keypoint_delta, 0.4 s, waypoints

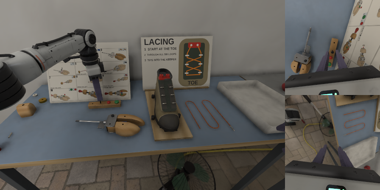R 375 283 202, 13 94 31, 29 -34 89, 48. L -210 361 499, 0 100 0, -45 0 90, 28. Base. Head 4 36. Camera 427, 0 58 81, 100 0 0

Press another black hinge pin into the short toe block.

R500500500 L500509500500500500500500500 B500500500
